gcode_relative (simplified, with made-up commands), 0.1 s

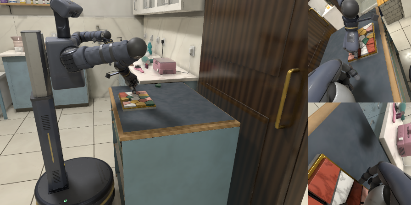R 431 -91 890, 38 -29 -88, 40 91 -13, 36, tips 15 11 125, 14 80 125, 6 45 63, -10 43 56, -22 42 51. L 360 165 1024, 0 0 -100, -22 97 0, 40, tips 15 -9 125, 15 -85 126, 7 -44 74, -10 -41 66, -21 -39 60. Base. Camera -26 -1372 1334, 40 84 -36, 91 -42 1

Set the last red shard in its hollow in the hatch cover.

T1 G91 G1 X5.6 Y3.0 Z8.8 A0.8 B0.7 C-0.7 S45.9
T1 M100 (thumb) 0.0 -2.0 0.0
T1 M100 (index) -0.1 2.9 0.0
T1 M100 (middle) 0.0 -0.5 3.0
T1 M100 (ring) 0.3 -1.0 2.9
T1 M100 (little) -0.2 -0.5 0.9
T2 G91 G1 X0.0 Y0.0 Z0.0 A0.0 B0.0 C0.0 S39.8
